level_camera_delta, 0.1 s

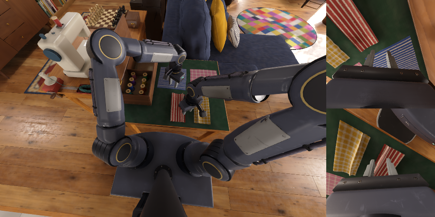R 138 574 259, 0 100 0, -89 0 -45, 34. L 66 577 453, 0 100 0, -75 0 66, 34. Base. Head 6 64. Camera 655, 0 90 43, 100 0 0

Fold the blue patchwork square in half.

R504498509500483500500 L482497511500519500500 B500500500
